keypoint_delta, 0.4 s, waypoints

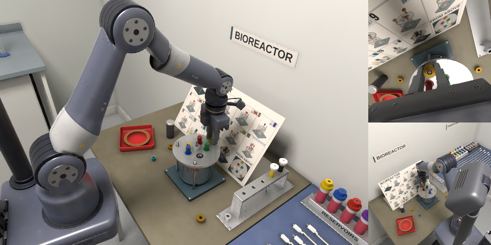R 111 617 723, 0 100 0, 43 0 -90, 24. Base. Camera 772, 1 60 80, 100 -2 0

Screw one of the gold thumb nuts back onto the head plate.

R500500500527499478471499522
